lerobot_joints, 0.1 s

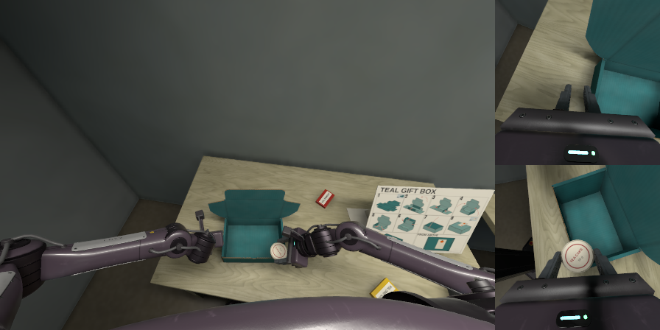R joints 0 59 -47 111 -36 -20 30, 317 -150 132, 17 47 -86, 94 -35 0, 62. L joints 47 40 -100 103 -26 -60 122, 405 103 121, 47 1 -88, 2 -100 0, 24. Torso joints 935. Base. Camera 129 -11 861, 64 -7 -77, -11 -99 0
{"right_j1.pos": 0.4, "right_j2.pos": 59.5, "right_j3.pos": -47.0, "right_j4.pos": 111.3, "right_j5.pos": -35.8, "right_j6.pos": -19.6, "right_j7.pos": 30.1, "right_grip.pos": 56, "left_j1.pos": 46.9, "left_j2.pos": 39.7, "left_j3.pos": -99.6, "left_j4.pos": 103.4, "left_j5.pos": -26.0, "left_j6.pos": -59.5, "left_j7.pos": 121.5, "left_grip.pos": 22, "t1.pos": 934.9, "forward.pos": 0.0, "left.pos": 0.0, "turn_left.pos": 0.0}

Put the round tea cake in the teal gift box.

{"right_j1.pos": 0.2, "right_j2.pos": 59.7, "right_j3.pos": -46.9, "right_j4.pos": 111.6, "right_j5.pos": -35.5, "right_j6.pos": -19.7, "right_j7.pos": 30.1, "right_grip.pos": 55, "left_j1.pos": 47.0, "left_j2.pos": 39.8, "left_j3.pos": -99.8, "left_j4.pos": 103.7, "left_j5.pos": -25.8, "left_j6.pos": -59.7, "left_j7.pos": 121.5, "left_grip.pos": 22, "t1.pos": 934.9, "forward.pos": 13.8, "left.pos": -1.8, "turn_left.pos": 5.9}
